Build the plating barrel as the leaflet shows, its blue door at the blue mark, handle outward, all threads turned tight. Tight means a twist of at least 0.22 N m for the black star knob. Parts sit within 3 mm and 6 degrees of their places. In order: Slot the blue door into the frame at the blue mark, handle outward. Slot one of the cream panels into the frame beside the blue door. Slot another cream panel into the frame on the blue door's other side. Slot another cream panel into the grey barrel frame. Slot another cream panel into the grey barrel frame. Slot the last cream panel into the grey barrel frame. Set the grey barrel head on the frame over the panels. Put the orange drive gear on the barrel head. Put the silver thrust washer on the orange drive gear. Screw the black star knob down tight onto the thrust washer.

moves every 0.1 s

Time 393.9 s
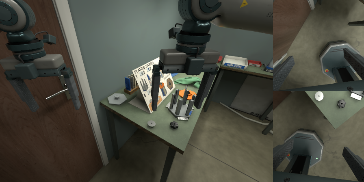C533 R531562322500600500600500508128e614509316 L432567326500600500600500508128e360513283

R500499499 L500499499
R501497499 L500497499
R501491499e500493501 L500491499e501492502
R501482499e500483501 L501482499e501483502
R500472499e499475501 L501472498e501474502
R500466498e499471500 L501466498e502471501
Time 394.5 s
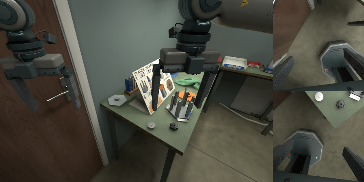C533 R531561322500600500600500508128e614508315 L432566326500600500600500508128e360513283

R500467498e499473500 L500467498e502472501
R500471499e499475501 L500471499e501474501
R501473499e499476501 L500473499e501475502
R501474499e500476502 L501474500e501475502
R501475499e500475501 L501475499e500475502
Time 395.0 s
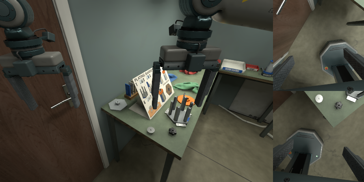C533 R531560322500600500600500508128e614508315 L432565326500600500600500508128e360512283

R500481499e501478502 L501480499e500477502
R500489499
hold
L500498499
hold
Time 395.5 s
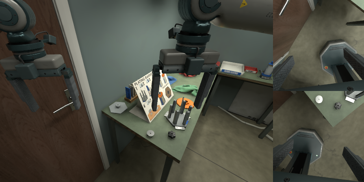C533 R531562322500600500600500508128e614509315 L432567326500600500600500508128e360513283

hold
hold
hold
B500497501
B501490504
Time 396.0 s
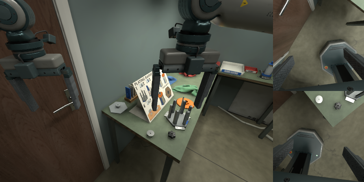C533 R531561322500600500600500508128e614508315 L432567326500600500600500508128e360513283

B502480508
B502470512
B503460515
B504451519
B505444522
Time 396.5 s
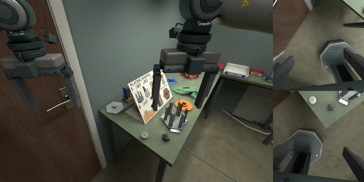C533 R531561322500600500600500508128e613509314 L433566326500600500600500508128e359513285

R501499499 B505438524
B506434526
B507431527
B507429528
B507428528
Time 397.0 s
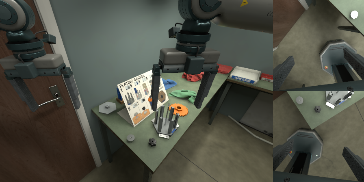C533 R531561322500600500600500508128e614508316 L432566326500600500600500508128e360513283

B507430528
B506433526
B505438524
B505443522
B505450520
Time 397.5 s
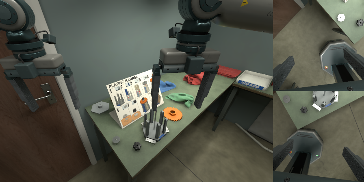C533 R531561322500600500600500508128e612508314 L432566326500600500600500508128e357513284

B504458517
B503468513
B502478509
B501488505
B500495503
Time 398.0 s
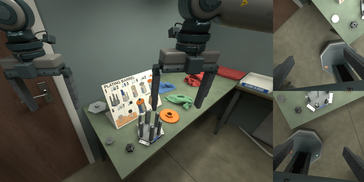C533 R531561321500600500600500508128e613508315 L432566326500600500600500508128e359513283

B501495505
B502489510
B504481517
B506473523
B508467528
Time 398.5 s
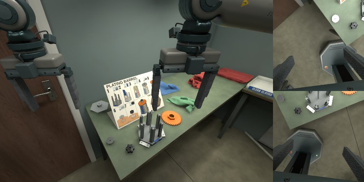C533 R531561322500600500600500508128e615509316 L433566326500600500600500508128e361513284

B509462533
B511457539
B513451544
B514447548
B515443552
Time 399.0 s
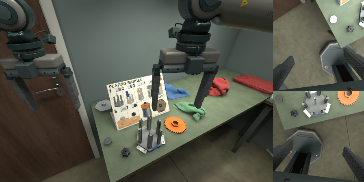C533 R531561322500600500600500508128e615508316 L432567326500600500600500508128e361513284

B516439556
B518434559
B519432561
B519429563
B520428565
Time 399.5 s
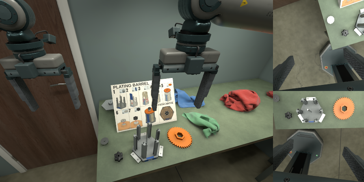C533 R531561322500600500600500508128e614508316 L432566326500600500600500508128e360513284

B520427567
B521426567
B521426567
B521426567
B520428566
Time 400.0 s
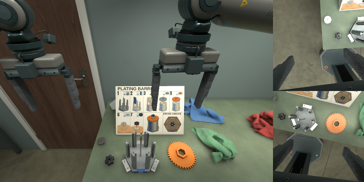C533 R531561322500600500600500508128e612508312 L432566326500600500600500508128e358513286

B519430564
B519432561
B518435559
B516438556
B515442553
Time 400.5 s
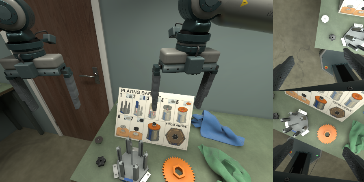C533 R531561322500600500600500508128e613508312 L432566326500600500600500508128e358513285

B514446549
B513451544
B511456539
B509462534
B508468529
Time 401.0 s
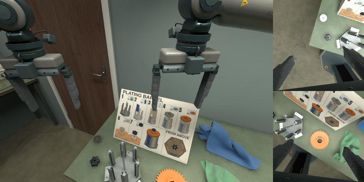C533 R531561321500600500600500508128e613508313 L432566326500600500600500508128e359513284

B506474524
B505480518
B503487512
B501493506
hold
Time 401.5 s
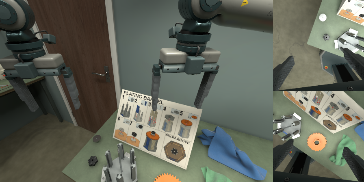C533 R531561321500600500600500508128e614508315 L432566326500600500600500508128e360513283

hold
hold
hold
hold
hold
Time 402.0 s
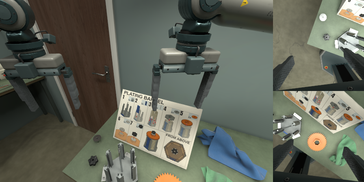C533 R531561321500600500600500508128e614508315 L432566326500600500600500508128e360513283

hold
hold
R499503508500502500460 L490499495
R498507518500503500460 L477499492
R496513535500506500460 L458499486
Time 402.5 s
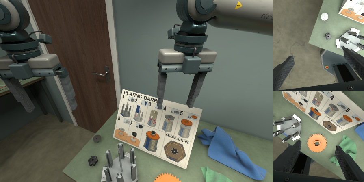C533 R531562324500600500600500507088e613509316 L429566325500600500600500508128e358514282

R493517547500508500460e489515516 L444499482e467523461
R491521557500510500460e486516518 L434499479e464526453
R491522560501511500462 L430499478e466528450
R492523562501511500500 L429500477e469530450
R493523563501511500500 L430500477
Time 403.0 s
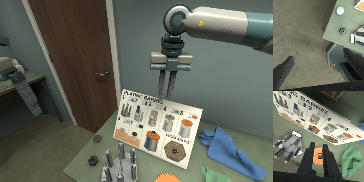C533 R528570346500600499600500493020e609515323 L404566318501600500600499508128e344525262

R493523563501511500500 L430499477
R493523562502511500500 L431499477
R493521555502510500500 L439499479
R494518547502508500500 L448499482e490517467
R496516541501507500500 L455499485e494506470
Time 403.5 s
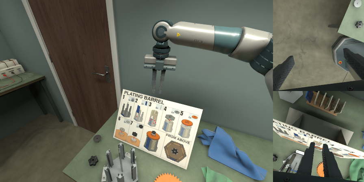C533 R524580371500600499598500478020e599522331 L376567308501600500600499508128e337537245

R496519543501507500500 L461498487e496500471
R495524550501509500500 L464498487e498497474
R493530555502510500500 L474499490e499498482
R493534557501510500500 L485499494
R493536556502510500500
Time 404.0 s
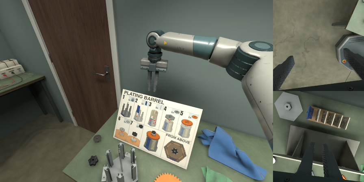C533 R521591393500600499594499466020e588529337 L364567305501600500600499508128e336538234

R494538555501509500500
R494541552502509500500
R494542549501509500500
R495539539502507500500 L501499499
R497534525
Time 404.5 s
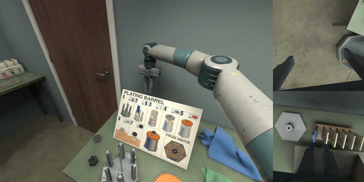C533 R519606411500600499590499455020e569541343 L363566304500600500600500508128e335538234

R499524512502502500500
hold
hold
hold
hold
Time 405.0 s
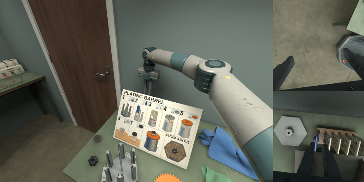C533 R518612415500600500589500454020e566545344 L363566305500600500600500508128e335538234

hold
hold
L502498499
R502498497 L502497498
L502497498
L502497498
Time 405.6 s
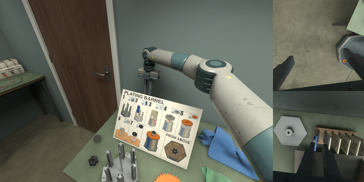C533 R519612414500600500589500454020e567545344 L364566304500600500600500508128e335537234

hold
hold
hold
R497507498499499498500
R493516498498498496500
R493526498497497496500
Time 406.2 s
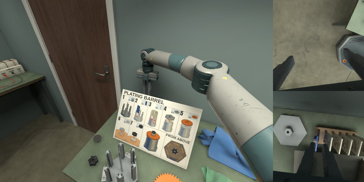C533 R517614414502600499589498455020e564546344 L364566304500600500600500508128e335537234

R497532498
R501532498
R503529498
R503520498
R501512498
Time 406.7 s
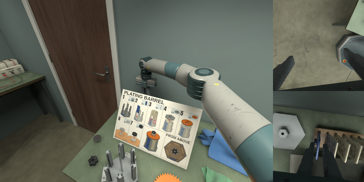C533 R517627414504600497590495456020e561553344 L364566304500600500600500508128e335537234

hold
hold
hold
R502499499501500500480
hold
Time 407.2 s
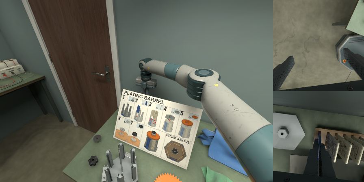C533 R517628414504600498590495456004e562554344 L364566304500600500600500508128e336537234

hold
R501499499500500500500
hold
hold
hold
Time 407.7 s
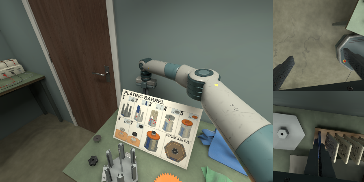C533 R517628414504600498590495456004e562554344 L364566304500600500600500508128e336537234

R501489499
R500477499
R499460498501499503500e504476497
R497448494502498504500
R496438488502496504500
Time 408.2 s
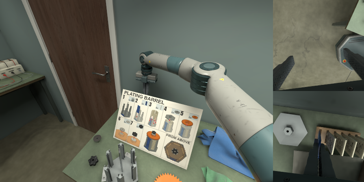C533 R516616413502600499591498458004e564547344 L364566304500600500600500508128e336537234

R495433480501493503500
R494431476500491501500
R493430474500490500500
R492430473500490500500
R492430473500490500500
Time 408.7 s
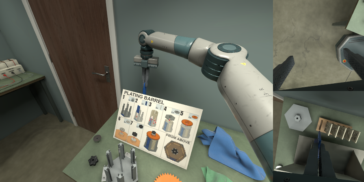C533 R513588404500600501595500469004e569531341 L364566304500600500600500508128e336537234

R492431472499490500500
R492432471499489500500
R490438464499486500500
R487446456500482500500
R484463447500479500500e510477489
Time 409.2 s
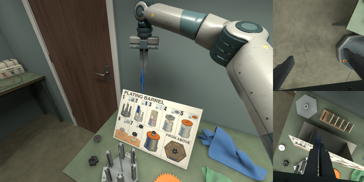C533 R508562390500600501599500488004e570517336 L364566304500600500600500508128e336537234

R482480441499477500500e513484491
R481496437499475500500
R480505436499475500500
R480511436499474500500
R480513436499474501500
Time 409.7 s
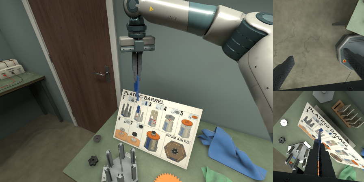C533 R500561366501600501597499523004e576512333 L364566305500600500600500508128e335537234

R480515435498474501500e501503501
R480516435498475501500e497503502
R479516435499475500500
R479516435499475500500
R479516435499474500500
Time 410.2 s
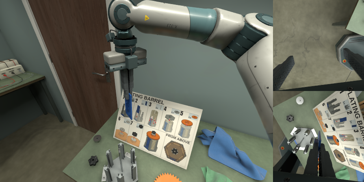C533 R491568340500600501583499556004e575513334 L364566305500600500600500508128e336537235

R480516435499474500500
R480516435499474500500e475503504
R480516435499474500500e472501503
R480518436499475500500e467502503
R480522438499476501500e464506504
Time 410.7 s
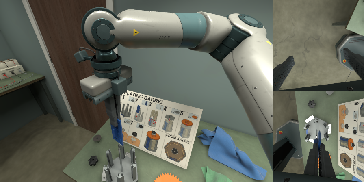C533 R482574314501600501557499582004e565513335 L364566305500600500600500508128e336537235

R484533449499480500500e467515507
R489542462499485501500e472523509
R494545478499491500500e481526510
R498539488
R500525495
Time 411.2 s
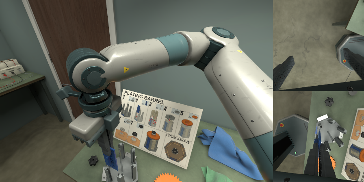C533 R478591302501600500542500591004e555520338 L364566305500600500600500508128e336537235

R501512497
hold
hold
hold
hold
R501504500
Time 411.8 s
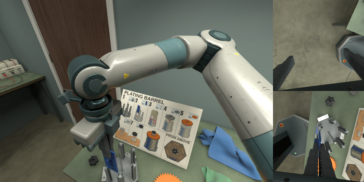C533 R478592301501600500542500591004e554522339 L364566305500600500600500508128e336537235

R501510500500500501500
R501514499
R501515499
R501517499
R501522499
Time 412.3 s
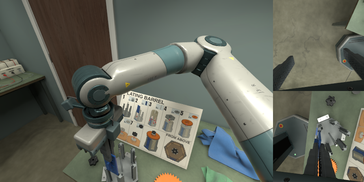C533 R478599301500600500542500591004e554526340 L364566305500600500600500508128e336537235

R501531499
R501540499e494525506
R501547499e494530507
R501548499e493531506
R501544499e494530505
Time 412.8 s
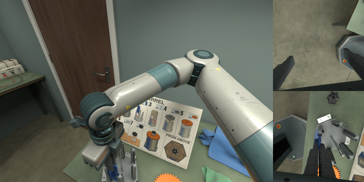C533 R478616301500600500542500591004e552536342 L364566305500600500600500508128e336537235

R502538499
R502528499
R501520499
R501511499
hold
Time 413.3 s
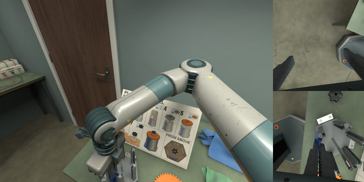C533 R478626301500600500542500591004e551545344 L364566305500600500600500508128e336537235

hold
hold
R501500499500500500516
hold
hold
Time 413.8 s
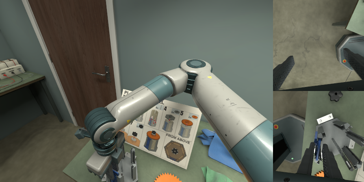C533 R478626301500600500542500591020e550545344 L364566305500600500600500508128e336537235

hold
R501494499
R501484499
R502468501
R503452503500501500500
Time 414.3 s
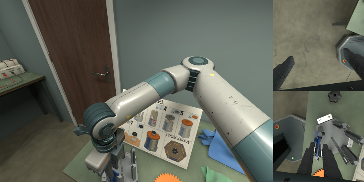C533 R478620302500600500542500591020e551542343 L364566305500600500600500508128e336537235

R506442510500505500500
R511440520500509500500e527462493
R517448533500515500500e535468493
R522461544500519501500e543479494
R525473552499522501500e543490495
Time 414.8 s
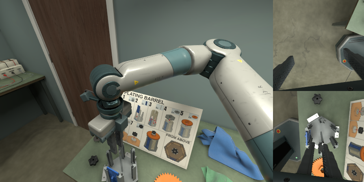C533 R483600313500600500557500582020e562528341 L364566305500600500600500508128e336537235

R527482556499524501500
R527485557499524500500
R527486557500525500500
R527486556500525500500
R527486556501525500500e527497494
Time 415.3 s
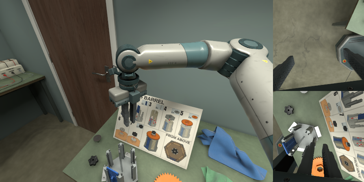C533 R494594337499600498582502558020e579528339 L364566305500600500600500508128e336537234

R527486556501524500500e523496494
R527486557501524500500e519495494
R528486557501524501500
R527485557501525501500
R527486557501525501500
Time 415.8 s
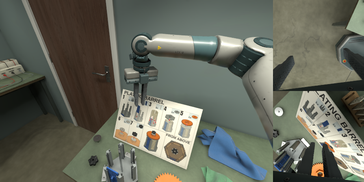C533 R503589358497600499595503530020e587527336 L364566305500600500600500508128e336537234

R527486556500524500500
R527489556500524500500
R527494556501524500500
R527505556501524501500
R527518556501524501500e493512506
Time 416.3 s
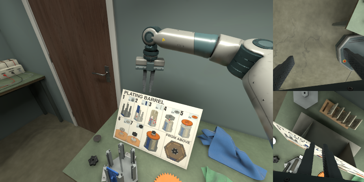C533 R515586384496600499600504492020e588528337 L364566305500600500600500508128e336537234

R526530554501523500500
R524539551501522500500
R522546547502520500500
R521549544502519500500
R518547536502516500500
